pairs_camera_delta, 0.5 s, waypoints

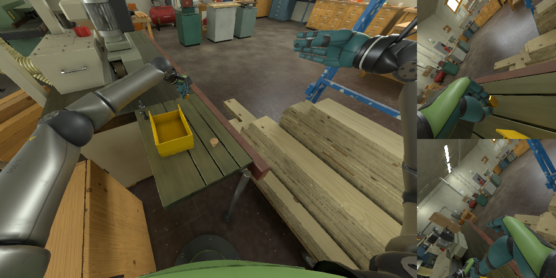R 240 -258 364, -89 -27 37, 46 -60 66, 96, tips 15 -12 123, 21 106 124, 4 106 125, -13 107 122, -28 104 102. L -121 -223 711, -6 53 85, -45 74 -50, 7, tips 15 -35 125, 21 -56 126, 4 -58 126, -13 -53 122, -27 -52 110. Camera 517, 0 -65 -76

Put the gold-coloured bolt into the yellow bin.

R: position x=+0 y=+0 z=+0 | L: position x=-47 y=+81 z=-74 rotation rx=-1.6 ry=-8.3 rz=-9.7 grip=-7 thumb thumb_x=+0 thumb_y=-13 thumb_z=-4 index index_x=+0 index_y=+8 index_z=-3 middle middle_x=+0 middle_y=+3 middle_z=-1 ring ring_x=+0 ring_y=+2 ring_z=-1 little little_x=+0 little_y=+0 little_z=+0
